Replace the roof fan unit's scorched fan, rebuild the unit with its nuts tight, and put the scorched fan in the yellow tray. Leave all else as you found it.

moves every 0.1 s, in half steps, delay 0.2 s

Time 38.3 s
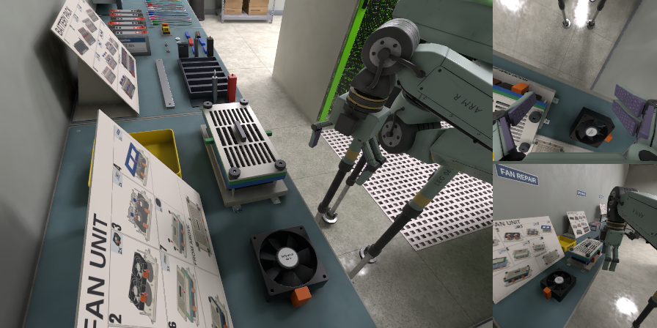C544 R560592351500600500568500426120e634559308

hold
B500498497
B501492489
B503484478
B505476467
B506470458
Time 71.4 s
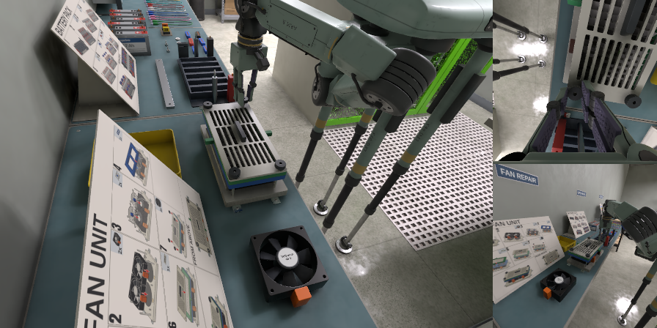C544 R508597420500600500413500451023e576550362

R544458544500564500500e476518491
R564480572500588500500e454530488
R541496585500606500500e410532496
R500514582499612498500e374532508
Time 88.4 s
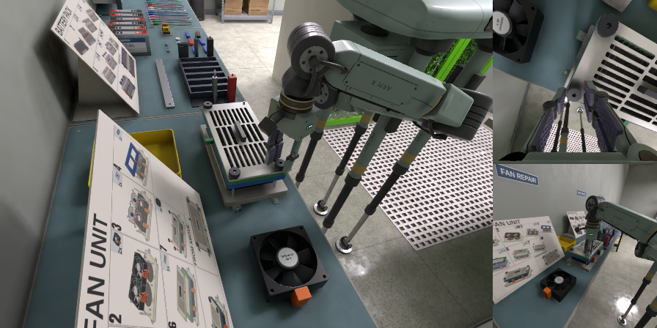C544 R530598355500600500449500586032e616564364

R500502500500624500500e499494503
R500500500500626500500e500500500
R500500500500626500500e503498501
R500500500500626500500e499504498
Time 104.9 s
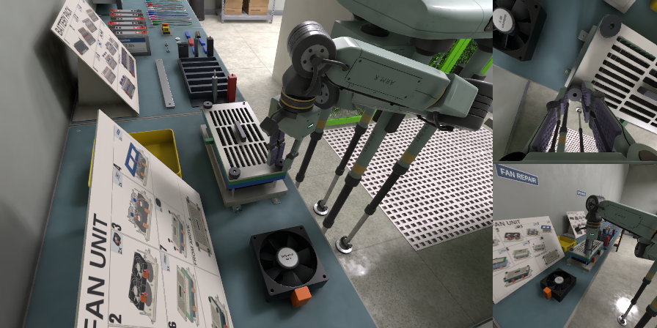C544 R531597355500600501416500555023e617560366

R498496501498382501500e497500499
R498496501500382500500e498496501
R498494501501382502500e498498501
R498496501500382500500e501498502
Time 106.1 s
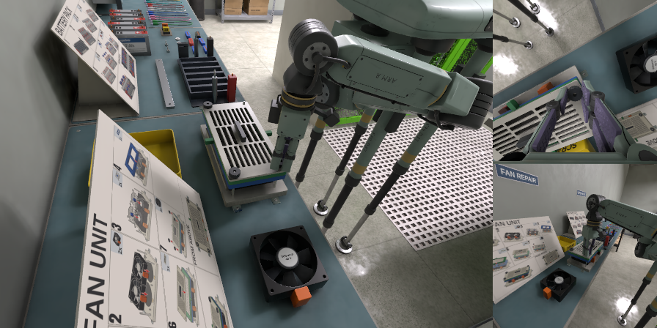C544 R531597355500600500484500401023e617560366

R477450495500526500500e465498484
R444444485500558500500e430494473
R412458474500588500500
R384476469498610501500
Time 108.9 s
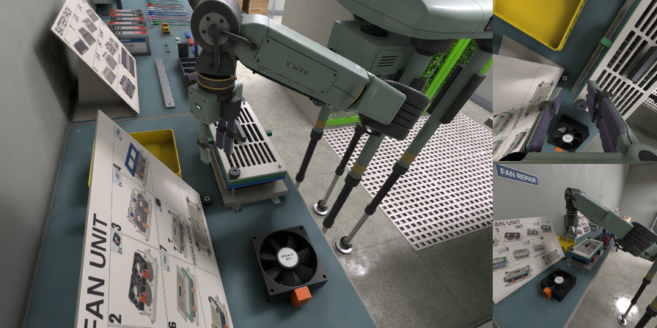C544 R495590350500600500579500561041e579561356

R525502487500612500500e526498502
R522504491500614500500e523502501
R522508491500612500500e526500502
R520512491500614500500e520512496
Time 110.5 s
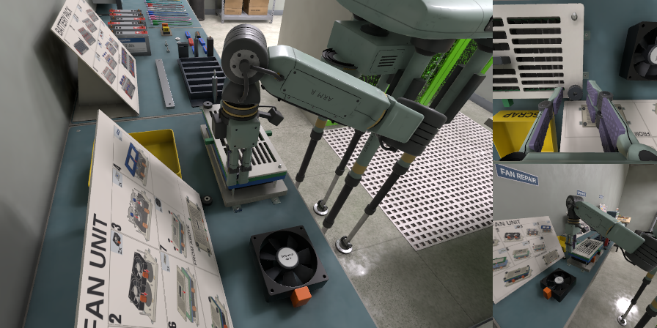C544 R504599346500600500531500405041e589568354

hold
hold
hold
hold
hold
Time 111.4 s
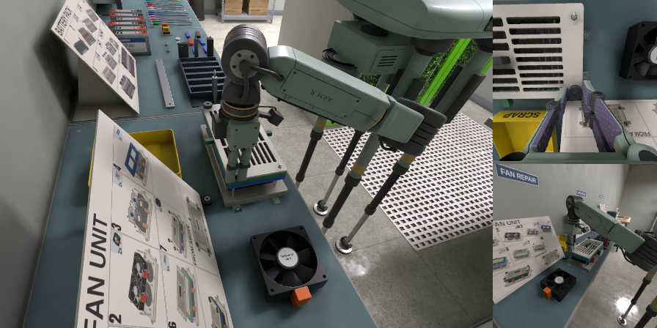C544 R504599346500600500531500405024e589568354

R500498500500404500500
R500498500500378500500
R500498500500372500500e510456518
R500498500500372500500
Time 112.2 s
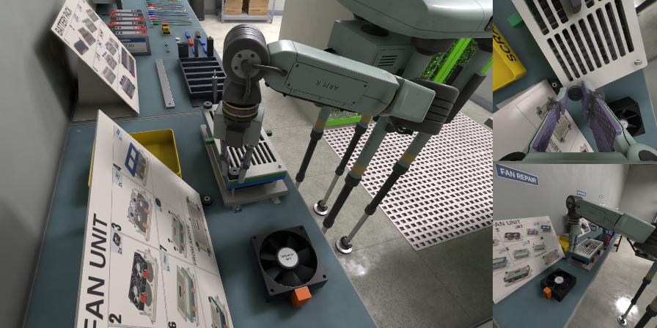C544 R505599346500600500600500508023e592559358

R499498503500372500500e497506497
R499498503501374502500e497504497
R498498501501376502500e499506496
R496498501501374502500e499502498
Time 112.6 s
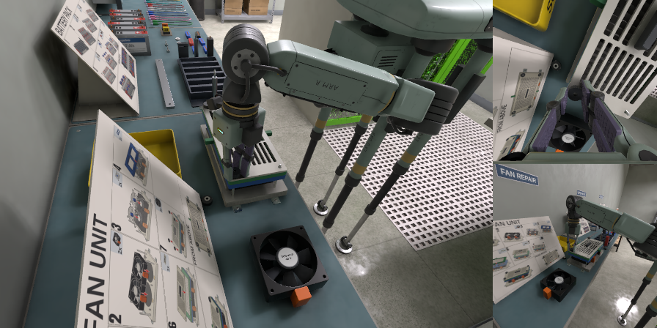C544 R505599346501600499557500582023e591560358

R496498501501372502500e498500501
R496498501501372502500e498500501
R496498501501372502500e500500500
R496498501501374502500e497500499
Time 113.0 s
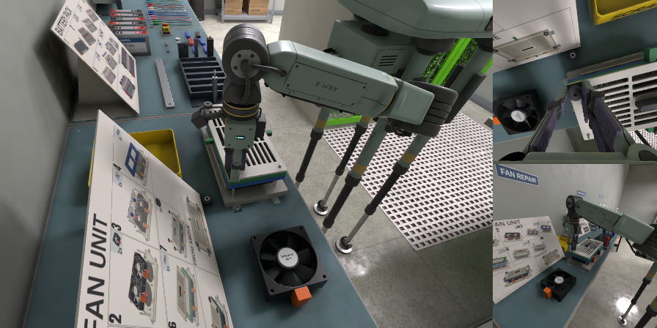C544 R505598346501600500472500596023e591560358

R496498501500372500500e500500500
R496498499500374500500e498500501
R496498499498376501500e500500500
R496498499498374501500e500500500
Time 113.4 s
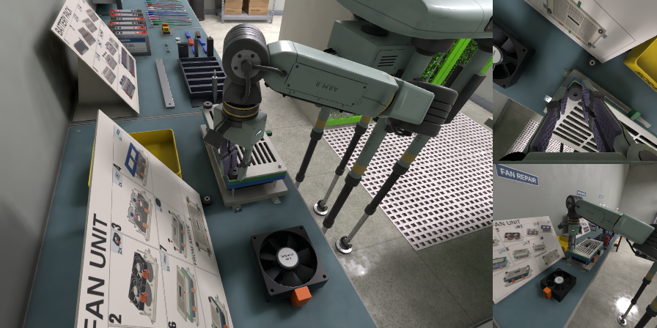C544 R505598346501600501408500538023e591560358

R496498499498372501500e500500500
R496498499500374500500e498498501
R497498499500374500500e500498500
R497498499498372501500e501494502
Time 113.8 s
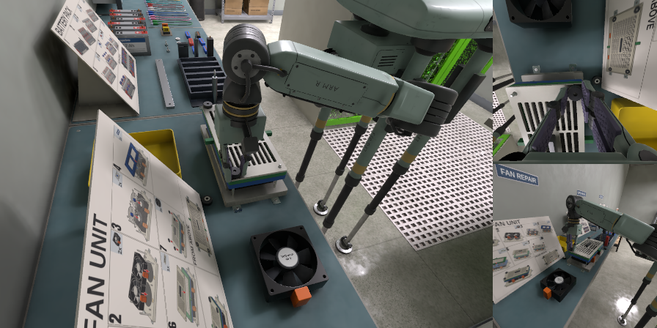C544 R505598346500600500412501453023e591560358

R497498499500382500500e501498502
R497498499500422500500e497502499
hold
hold
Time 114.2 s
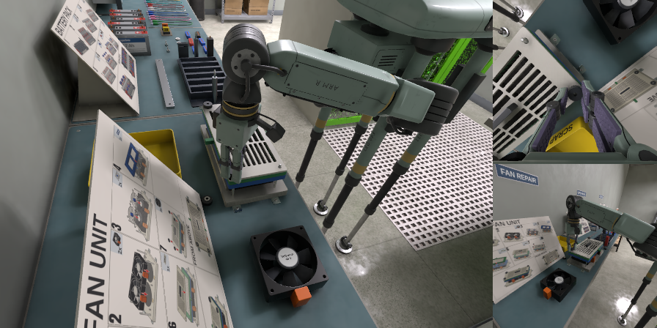C544 R505598346500600500477500403023e591559358

hold
R499498498500550500510
R499498498500600500509
R497498499500626500500
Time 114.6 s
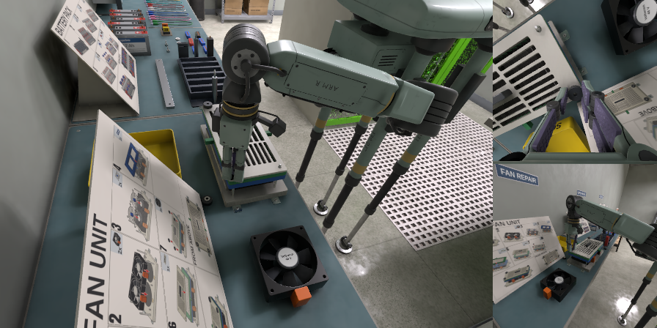C544 R505598346500600500481500402023e591560357

R500500500500626500500e496514495
R500502500500628500500
R502500499500630500500e503498501
R500500500500626500500
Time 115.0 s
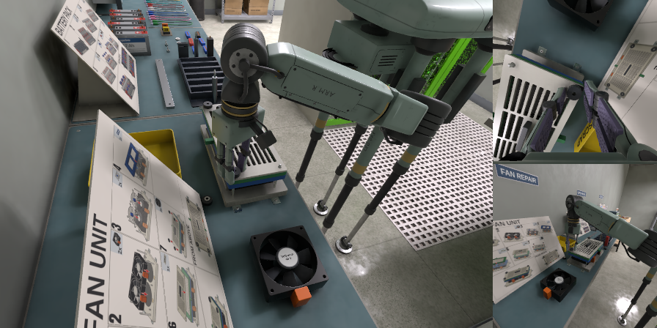C544 R504598346500600500413500451032e590565356

R500500500500628500500e501490504
R498500501500626500500
R500500500500628500500e505496503
R500500500501626502500e504500501
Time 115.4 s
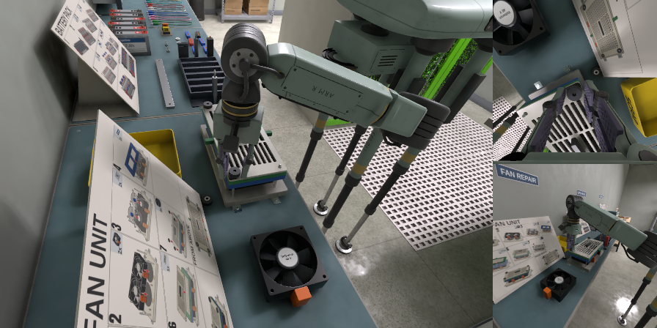C544 R504598346501600500407500537032e590564356

R502500499500628500500e502502499
R500500500500628500500e500500500
R500500500500628500500e500500500
R500500500500628500500e503494503
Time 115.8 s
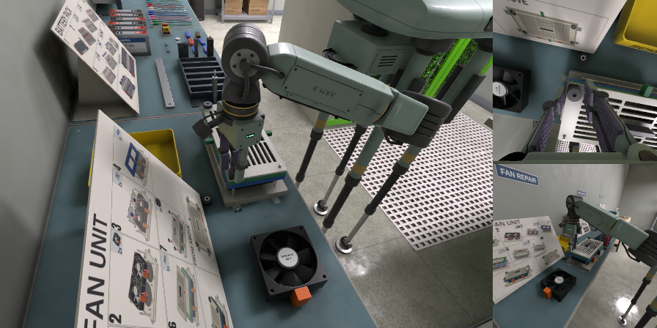C544 R504598346500600500470500595032e590565356

R500500500500626500500
R500500500500626500500e500498500
R500500500500628500500e502502499
R500500500500628500500e504488505
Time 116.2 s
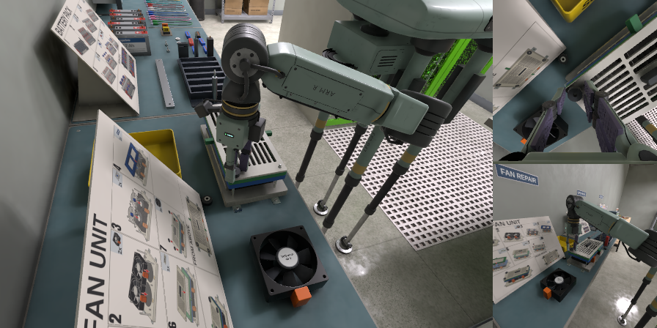C544 R504598346500600500555500584032e590565355

R500500500500626500500
R500500500500628500500e503498501
R500500500500626500500e500500500
R500500500500626500500e500498500
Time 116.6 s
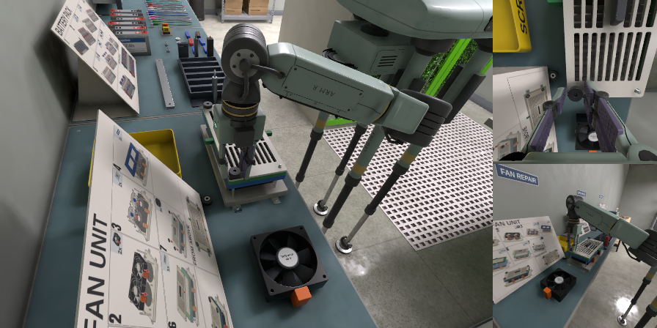C544 R504598346500600500600500509032e590565356

R500500500500626500500e497502499
R500500500500628500500
R500500500500620500500
R498500501500578500500
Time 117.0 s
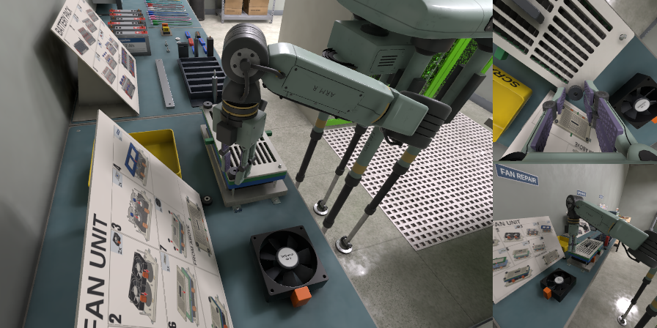C544 R504598346500600500570500428032e590566355

R500500500500530500500
hold
hold
R500500500500450500487e506482506
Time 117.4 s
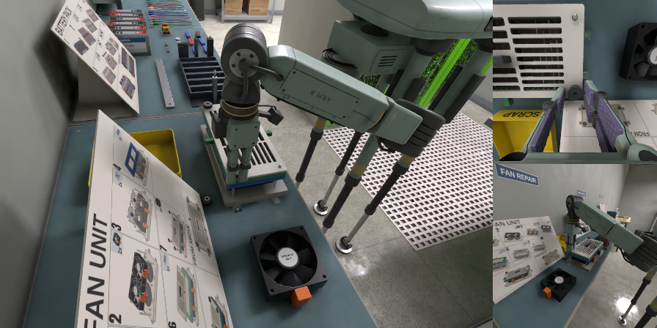C544 R504598346500600500531500405032e589569354

R498500501500400500500
R500500500500378500500
R500500500500374500500e510460518
R498500501500374500500
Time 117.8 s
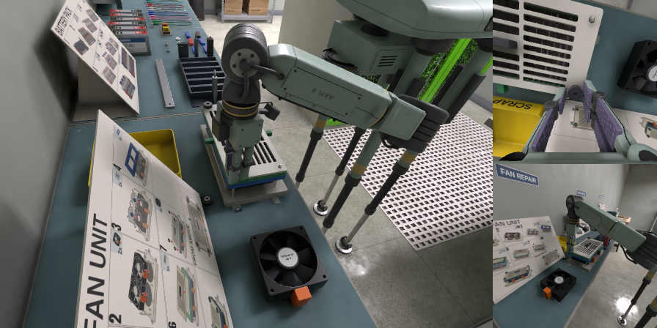C544 R504598346500600500569500427024e590564356

R499500503500372500500e503484508
R499500503500374500500e501496502
R499500503500374500500e497504497
R499500503500374500500e498496501
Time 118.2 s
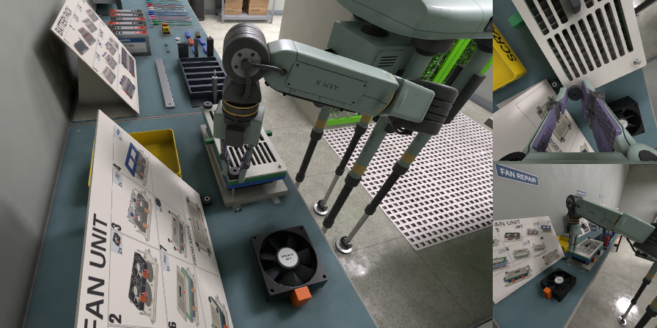C544 R505598346500600500600500507023e591559358

R497500503501374502500e497504497
R497500503501374502500e500500500
R497500503501374502500e497506497
R496500501501374502500e498498501
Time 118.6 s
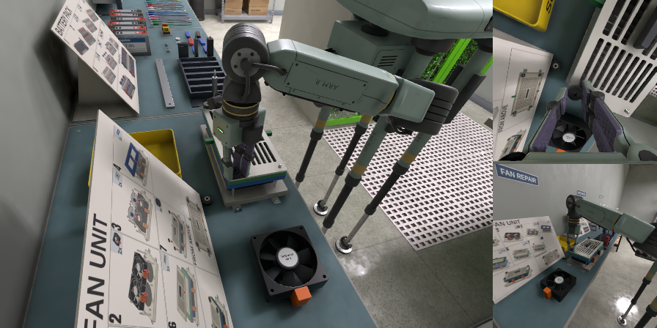C544 R505598346501600499557500582023e591559358

R494500502501374502500e497504499
R494500502501374502500e500500500
R494500502501374502500e499504498
R494500502499374503500e501496502
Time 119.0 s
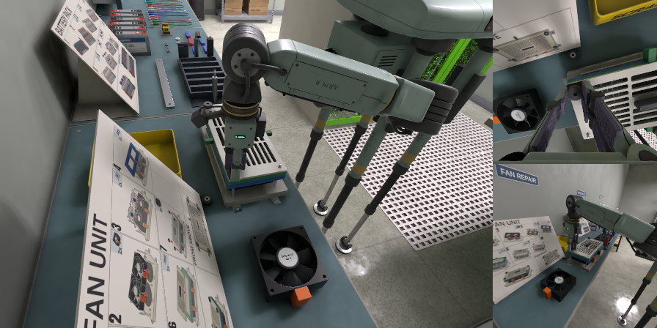C544 R505598346501600500472500596023e591559358

R494500500498372501500e499504498
R496500499500372500500e500498500
R496500499501372502500e497504497
R496500499499374503500e500502500
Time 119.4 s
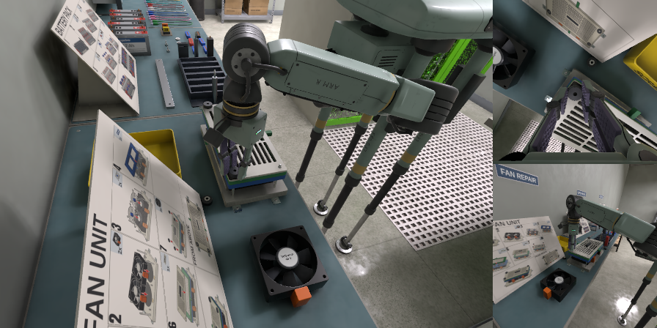C544 R505598346501600500408501538023e591559358

R496500499498372501500e499506498
R496500499498374501500e500500500
R496500499500372500500e499502498
R497500499501372502500e500498500
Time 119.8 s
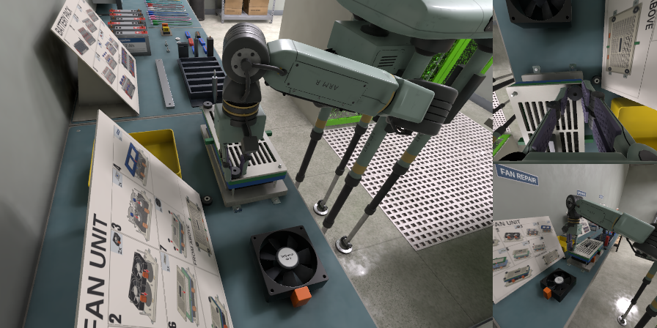C544 R505598346500600500412501453023e591559358

R497500499500382500500e504492505
R497500499500422500500
hold
R497500499498494501500
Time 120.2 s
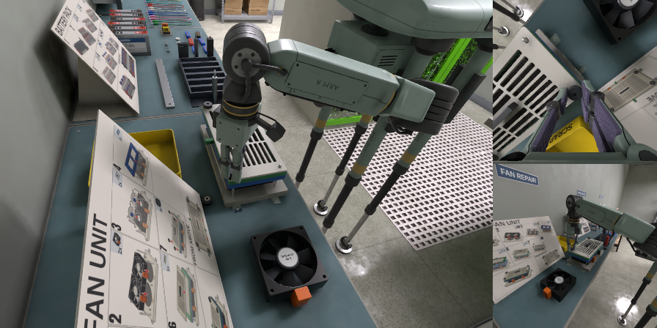C544 R504598346500600500477500403023e591558359

hold
hold
R497500499500550500510
R497500499500600500509
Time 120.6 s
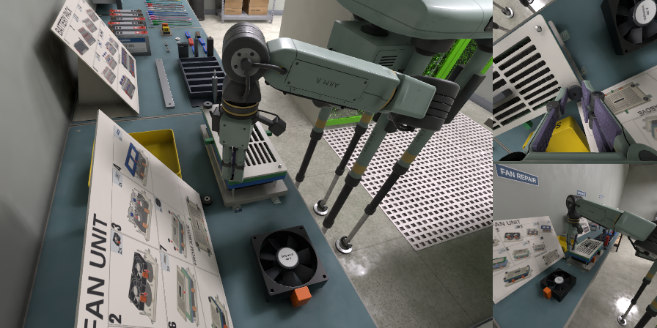C544 R504598346500600500483500401023e591557359

R500500500501626502500
R502500499500626500500
R500500500500628500500e496516493
R498500501500626500500
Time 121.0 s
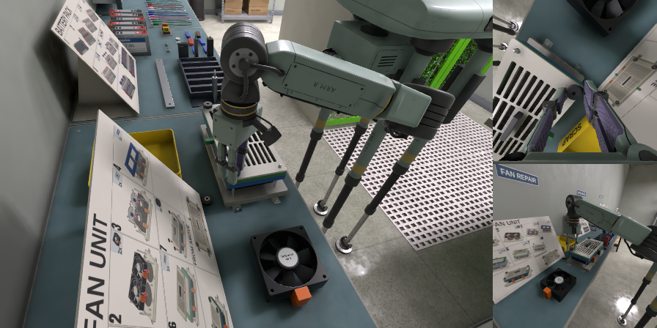C544 R504598346500600501426500433032e590564356

R500500500500628500500e503496501
R500500500500626500500
R500500500498628501500e504490505
R500500500500626500500
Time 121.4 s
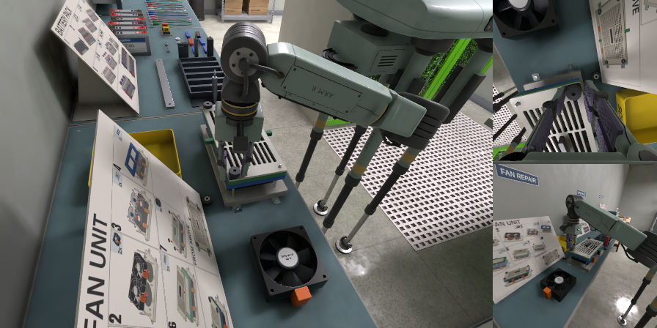C544 R504598346500600500401500515032e589564355

R502500499500628500500e503494503
R500500500500626500500e502500499
R500500500500628500500e503492503
R500500500500628500500e502502499
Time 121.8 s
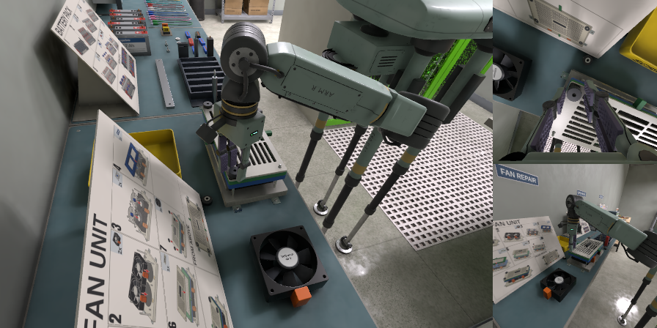C544 R504598346500600500449500586032e590564356

R500500500500628500500e500502500
R500500500500628500500e502502499
R500500500500628500500e499506498
R500500500500628500500e500498500
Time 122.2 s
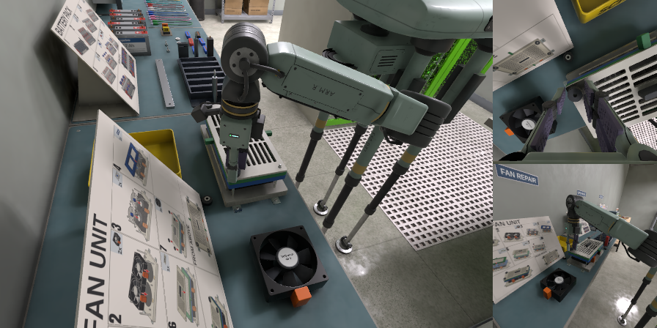C544 R504598346500600500535500594032e590564356

R500500500500624500500e500500500
R500500500500628500500e503494503
R500500500500626500500
R500500500500628500500e500498500
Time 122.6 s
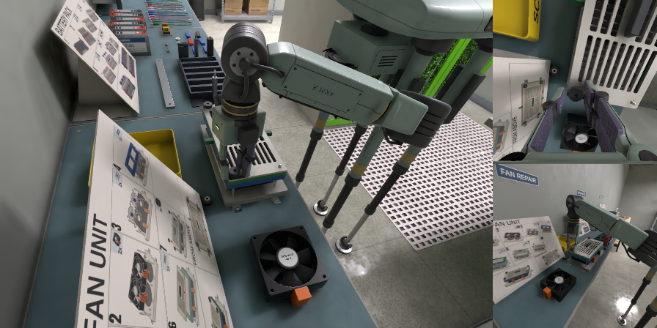C544 R504598346500600500595500531032e590564356

R498500501500626500500e500500500
R500500500500626500500e501494502
R500502500500628500500e499504498
R500500500500616500500
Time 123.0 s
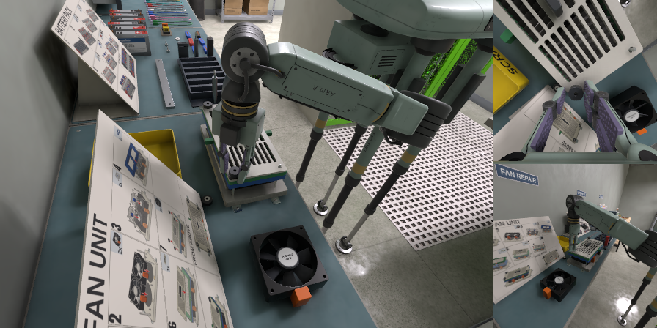C544 R504598346500600500583500445032e590565356

R501500502500578500500
hold
hold
hold
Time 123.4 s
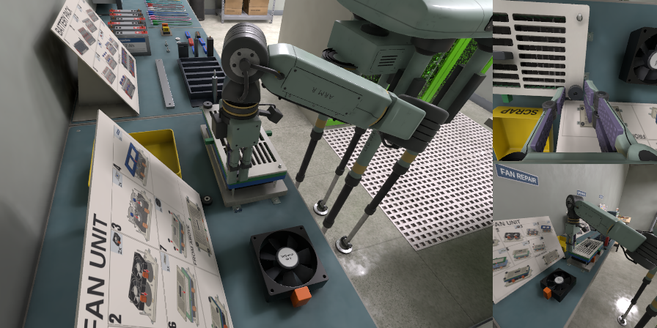C544 R504598346500600500531500405032e589567355

R499500498500450500486
R499500498500402500500e509466514
R500498500500376500500
R501498502500374500500
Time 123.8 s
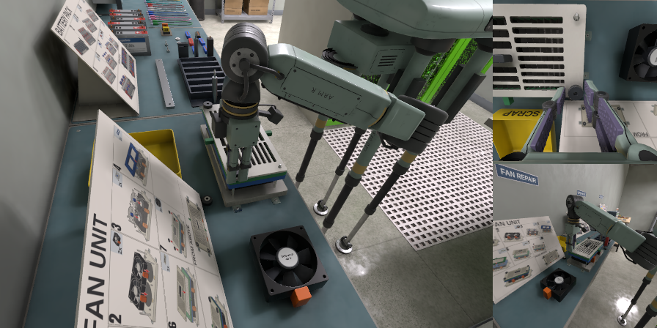C544 R504598346500600500551500414032e590564356

R500500500500374500500e504488505
R500500500500374500500
R498500501501374502500e499506498
R498500501500372500500
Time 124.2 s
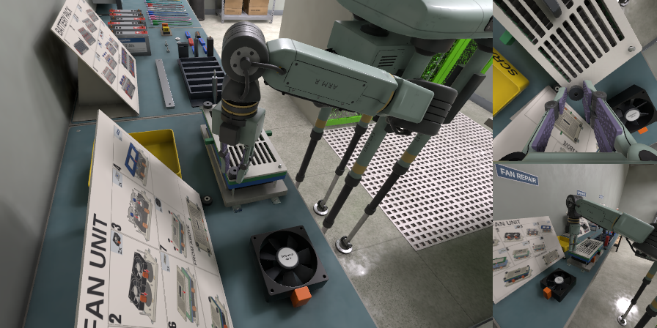C544 R505598346500600500599500484024e591559358

R498500501500372500500e497508497
R499500503500374500500
R497500503501374502500e499508496
R497500503501374502500e500500500
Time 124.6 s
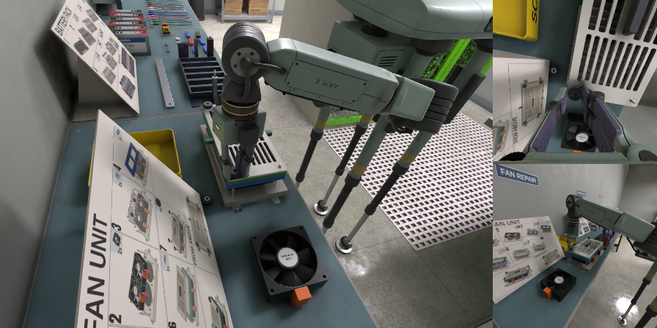C544 R505598346501600500574500567023e591559358

R496500501501374502500e499508496
R496500501501374502500e500496500
R496500501500372500500e499506496
R496500501500374500500
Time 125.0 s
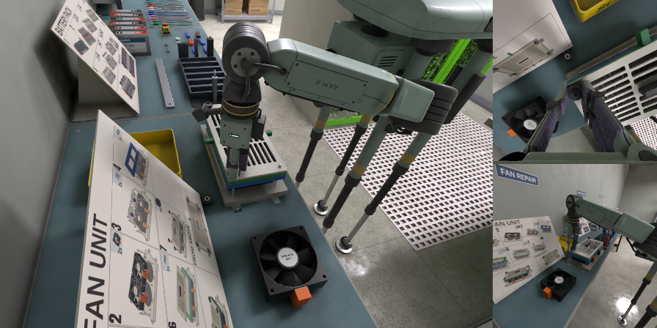C544 R505598346501600500494500600023e591559358

R496500501498374501500e499506498
R496500501499372503500
R496500501501374502500e499508496
R496500499500374500500e498498501
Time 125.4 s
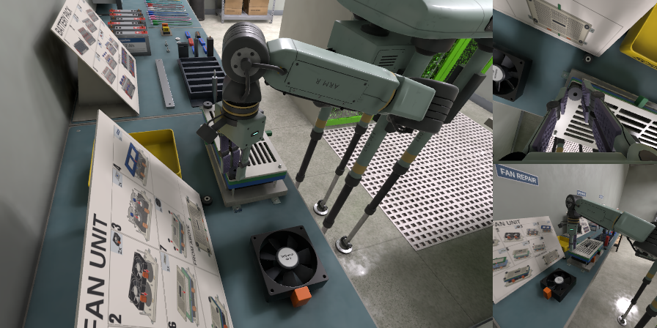C544 R505598346501600500418501558023e591559358

R496500499500374500500e497506497
R496500499498372501500e500500500
R496500499498374501500e499504498
R496500499498372501500e501498502
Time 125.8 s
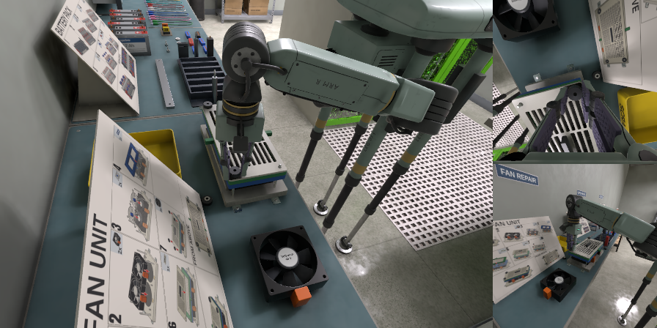C544 R505598346501600501404501474023e591559358

R496500499501374502500e501494504
R497500499501378502500e501492504
R497500499500420500500
hold
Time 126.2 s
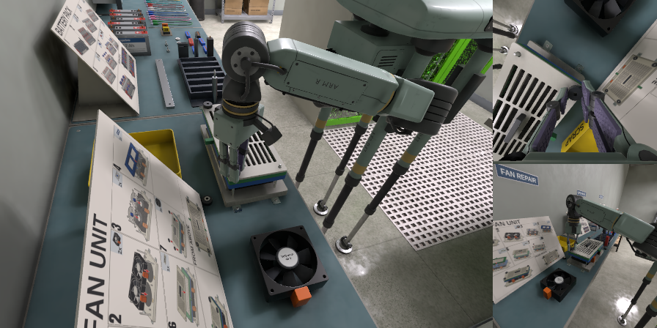C544 R505598346500600501460501408023e591558358

hold
hold
R497500499499550503510
R497500499499600503509
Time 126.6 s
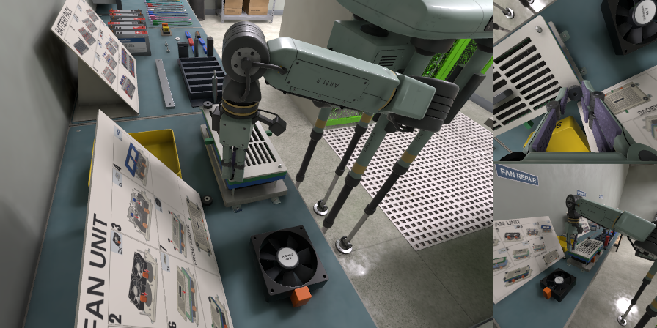C544 R505598346500600500483501401023e591558359

R498500501500624500500
R500500500499626498500
R500500500500626500500e496516493
R500500500500626500500e499504498
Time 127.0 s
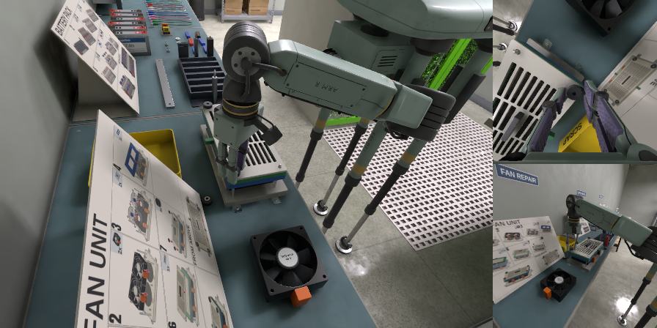C544 R504598346500600500426500433032e590564356

R500500500500628500500e501494502
R500502500500626500500
R500500500500628500500e503498501
R500500500500626500500
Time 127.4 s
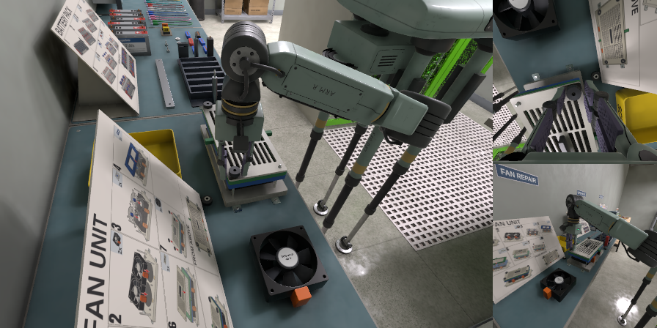C544 R504598346500600500401500515032e589565355

R500498500498628501500e504488505
R500502500500626500500
R502500499500624500500e503494503
R500500500500626500500e500502500
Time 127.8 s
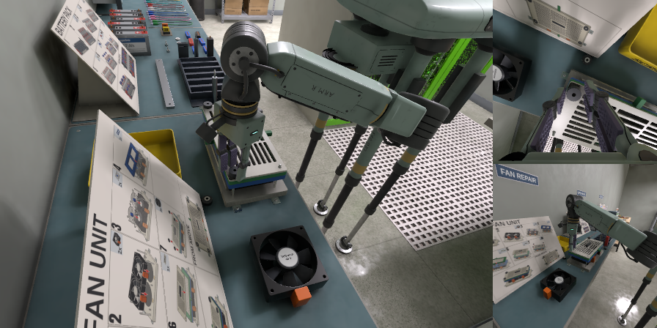C544 R504598346500600500450500587032e590564356

R500500500500628500500e501490504
R500500500500628500500e500500500
R500500500500626500500e502500499
R500500500500626500500e502502499
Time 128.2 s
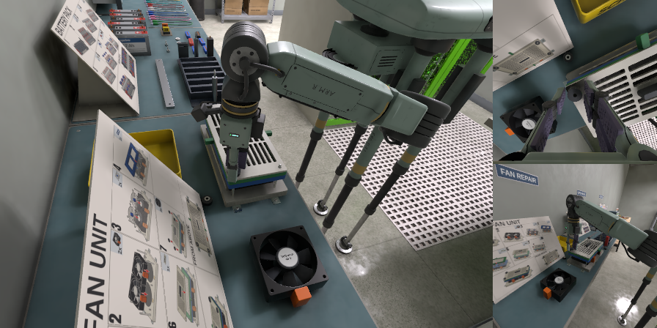C544 R504598346500600500536500593032e590564356

R500500500500628500500e497506497
R500500500500626500500e500500500
R500500500500626500500e500502500
R500500500500626500500e503494503
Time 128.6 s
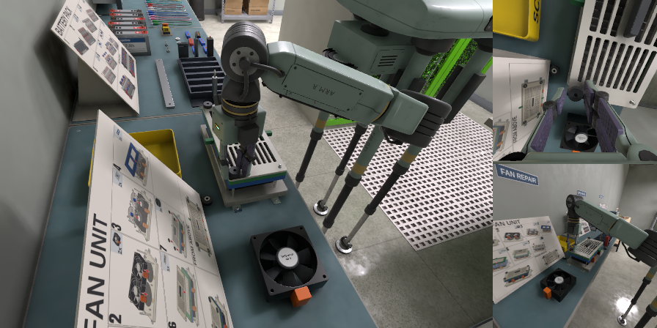C544 R504598346500600500595500530032e590565356

R500500500500626500500
R500500500500624500500e501494502
R500502500500628500500
R500500500500620500500e496512495
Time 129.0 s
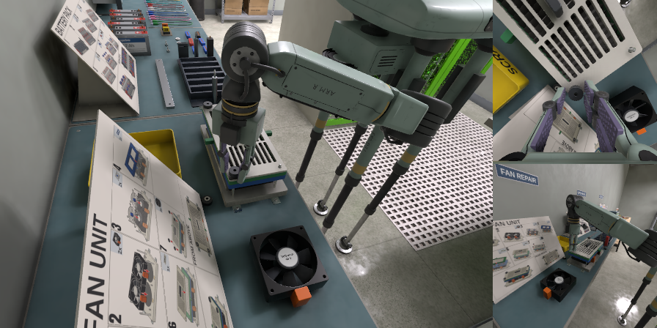C544 R504598346500600500584500446032e590565355

R500500500500576500500
R500500500500532500500
R500500500500506500500
hold
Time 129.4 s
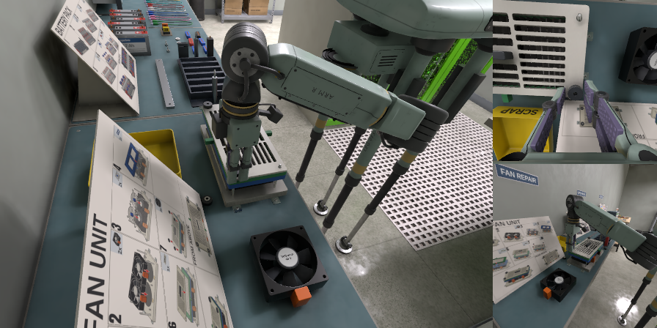C544 R504598346500600500531500405032e589567355

R500500500
R500500500500492500486
R500500500500450500500
R500500500500404500500
